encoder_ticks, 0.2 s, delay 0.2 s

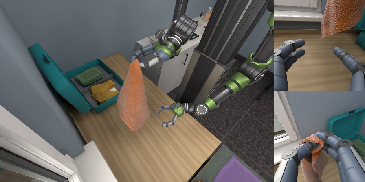R joints -43 6 135 -27 -76 118, 532 -36 591, 82 -44 -38, -44 -90 9, 0, tips 0 -6 145, 12 2 147, -12 2 146. L joints -8 -26 87 105 -45 -22, 423 86 198, 95 -20 -24, -21 -98 0, 58, tips 0 38 146, 12 -37 147, -12 -37 147. Torso joints 844. Base. Camera 805 310 942, -41 -49 -77, -79 61 3
1563,2121,3584,1744,1187,3391,0,0,-6,145,12,2,147,-12,2,146,1954,1748,3036,3242,1531,1797,58,0,38,146,12,-37,147,-12,-37,147,844,0,0,2048

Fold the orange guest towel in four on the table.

1562,2121,3584,1742,1188,3392,0,0,26,123,12,-25,129,-12,-24,130,1917,1836,2935,3283,1558,1766,58,0,38,146,12,-37,147,-12,-38,147,844,0,0,2048
